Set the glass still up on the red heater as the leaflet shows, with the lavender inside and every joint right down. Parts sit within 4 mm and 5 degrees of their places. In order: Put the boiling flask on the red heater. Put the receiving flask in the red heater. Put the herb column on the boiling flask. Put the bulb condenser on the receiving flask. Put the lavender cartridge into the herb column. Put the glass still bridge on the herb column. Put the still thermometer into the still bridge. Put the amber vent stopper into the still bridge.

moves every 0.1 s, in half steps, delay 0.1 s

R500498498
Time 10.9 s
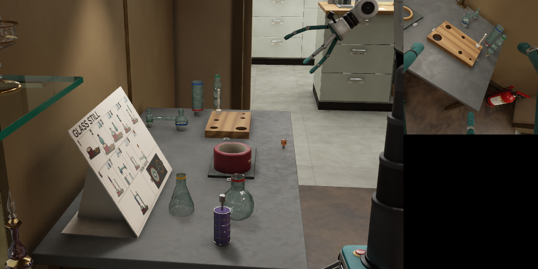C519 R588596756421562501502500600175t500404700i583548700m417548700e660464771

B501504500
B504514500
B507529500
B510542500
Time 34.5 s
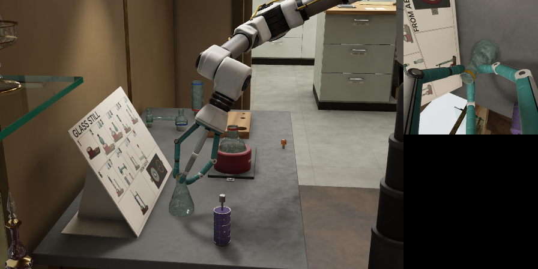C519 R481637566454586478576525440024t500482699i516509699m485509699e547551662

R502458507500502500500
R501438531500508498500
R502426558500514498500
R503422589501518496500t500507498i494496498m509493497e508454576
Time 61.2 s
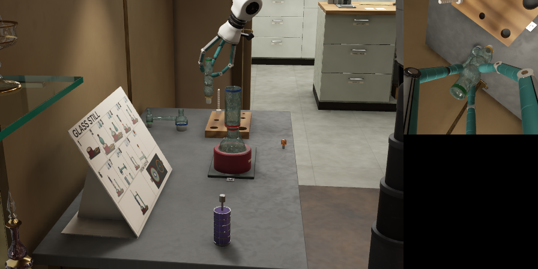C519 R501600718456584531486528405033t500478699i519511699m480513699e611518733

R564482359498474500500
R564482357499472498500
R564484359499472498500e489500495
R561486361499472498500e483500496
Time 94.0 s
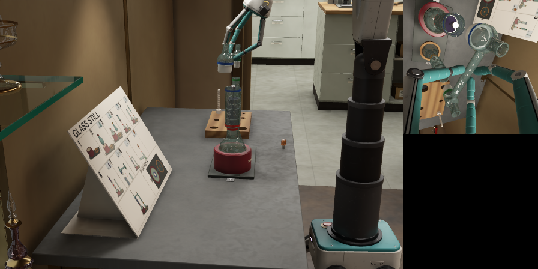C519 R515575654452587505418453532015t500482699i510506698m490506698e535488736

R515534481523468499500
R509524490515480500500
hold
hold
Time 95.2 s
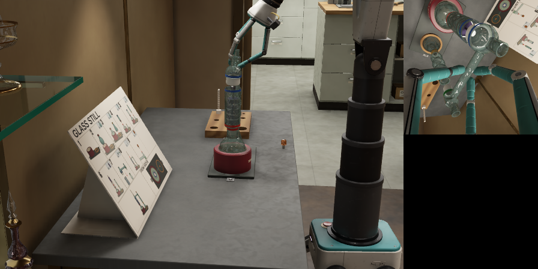C519 R518580652451587508414450510015t500482699i510506698m490506698e536489728

R502498499
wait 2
R502500499
R500504498497500497500
R500508500495500495500
R498510500493502494500
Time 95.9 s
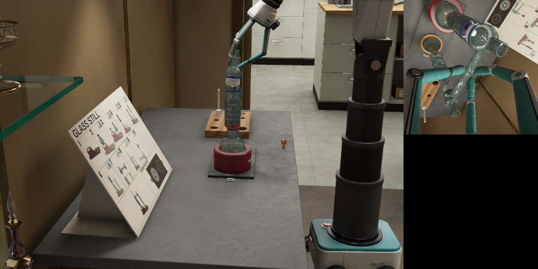C519 R517581652451587507414451511015t500482699i510506698m490506698e535489729

R500510500493502494500
R500512498495502495500
R500512498
R500512498499500498500
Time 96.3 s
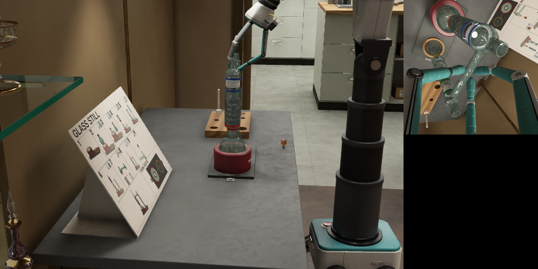C519 R517582652454589505412454513015t500482699i510506698m490506698e535491731

R502512499
R502512499
R502512499
R502512499
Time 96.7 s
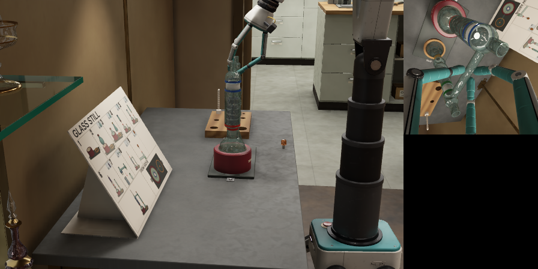C519 R517585652455589504412455513015t500482699i510506698m490506698e534493732

R503512497
R503512497
R503512497
R502514499
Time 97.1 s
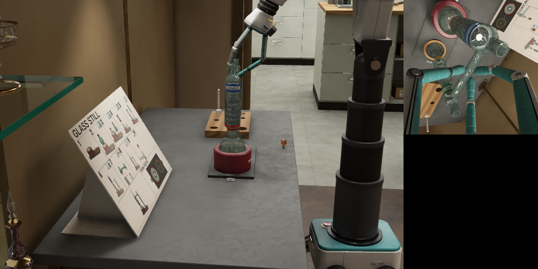C519 R517587652455589504412455513015t500482699i510506698m490506698e534494731

R502512499
hold
hold
hold
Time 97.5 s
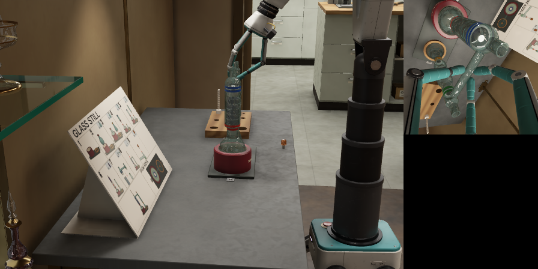C519 R517589652455589504412455513015t500482699i510506698m490506698e534495731

Rt500511497i499493499m501494499
Rt500504499i500498500m500498500
Rt500499500i501500500m499500500
Rt500498500i501500500m499500500
Rt500498500i502500500m498500500
Ri502500500m498500500
R502496499t500498500i503501500m497501500
R513478499
R524456504t500500499
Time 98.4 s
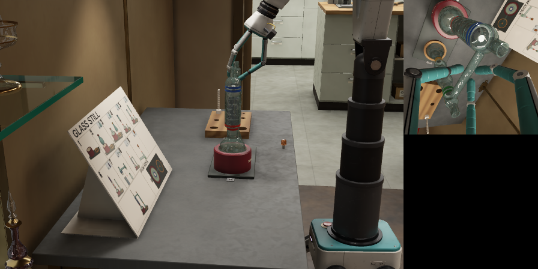C519 R517589652455589504412455513022t500479699i513508698m487508698e534495731

R533434527t500501500
R535424556500498500500i504502500m497501500
R530428594t500500501i504502501m496502501
R523442621502496499500t500499501i504502501
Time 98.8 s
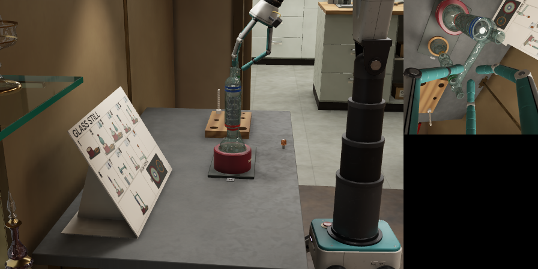C519 R521581655455589504412455513023t500479699i514509698m486509698e535490735

R515464638502496499500m497502501
R507484644502496499500t500499500i502501500m498501501
R503510645
R499528644502498499500i501500500
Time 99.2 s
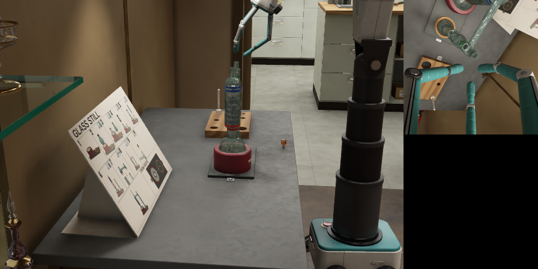C519 R524574678455589503411455511031t500478700i519511699m481511699e538485756

R498544640502496499500
R495556635e555532642
R494564632502496499500e563536635
R494570630e571542635
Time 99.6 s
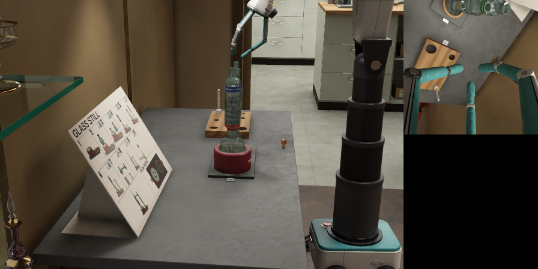C519 R523581700455589503411455509032t500478699i519511699m481511699e545488779

R495574629502496499500e579546629
R495578627e586548625
R493578626502496499500e593550614
R492580624e599546609
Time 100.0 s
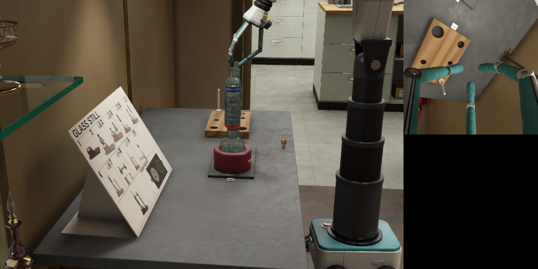C519 R521593721456590502411456507032t500478699i519511699m481511699e556495799

R492582624500496498500e603546598
R490584621
R493586620500496500500
R493588620502496500500
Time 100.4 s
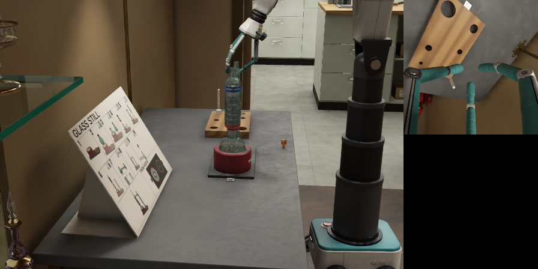C519 R520606740457590501410457505032t500478699i519511699m481511699e571502815

R492584615
R492580607502496500500
R494566589e572538534
R496550567e553528526
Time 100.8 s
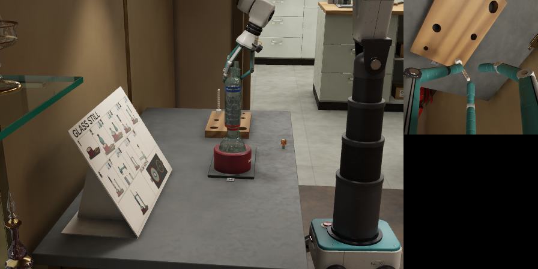C519 R518620758457590501410457503032t500478699i519511699m481511699e584508824

R498530541e537520517
Re520510509
hold
hold
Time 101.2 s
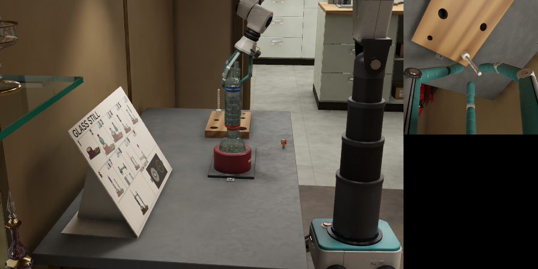C519 R518625765457590501410457502032t500478699i519511699m481511699e591512827

hold
R492516498500500498500
R484534498t500503500i498499500m502499500
R474556498t500505500i496498500m504498500
R468568496m504498500
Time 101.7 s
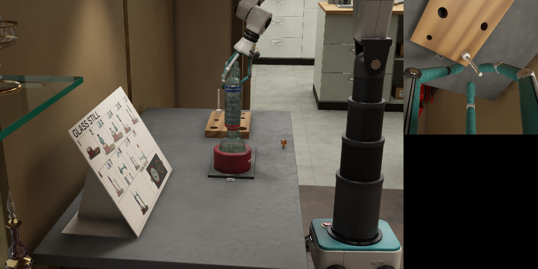C519 R517627765457590501410457502031t500478699i519511699m481511699e589513826

R469572499t500502499m503498499
R472568497t500507498i492495497m508495497
R482560498t500501500i499499500m502499500
R490548498t500504500i495497499m505497499
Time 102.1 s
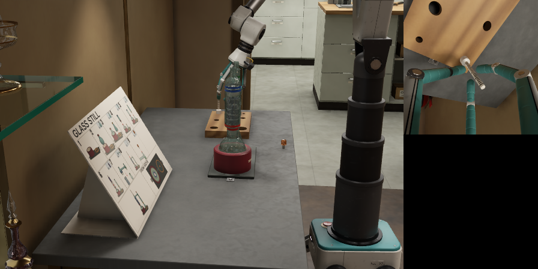C519 R511638765458591501409458502019t500484698i514508699m487508698e582517822

R499530498t500496501i504502502m496502502
R500514498
R500504498
Rt500502500i498499500m502499500
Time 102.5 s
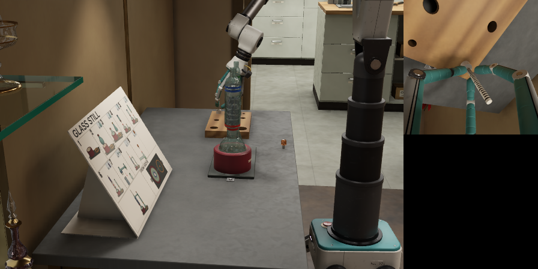C519 R510645765458591501409458502019t500484699i514508699m487507699e579520820

Rt500504500i496498500m504498500
Ri496498500m504498500
Rt500504500i496498500m504498500
Rt500504500i496498500m504498500
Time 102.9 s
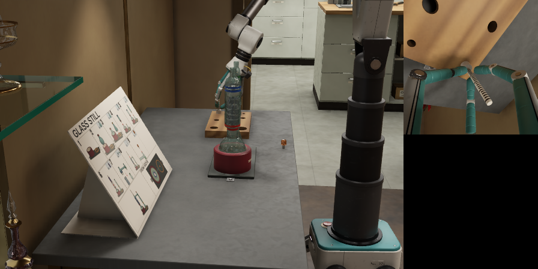C519 R510645765458591501409458502013t500487699i511506699m489506699e579520820

Rt500504500i496498500m504498500
Rt500504500i496498500m504498500
Rt500501500i498499499m502499499
Rt500504498i493496497m507495497
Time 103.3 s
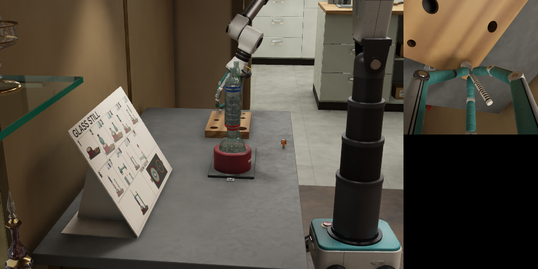C519 R510645765458591501409458502006t500490699i508505700m492505700e579520820

Rt500507497i489493495m511493495
Rm510494495
Ri490495496m510495496
hold
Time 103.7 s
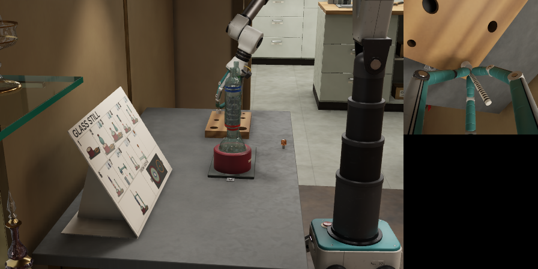C519 R510645765458591501409458502004t500491699i507504699m493503699e579520820

hold
R502478499
R503458497e510474509
R501436494502498500500e519466515
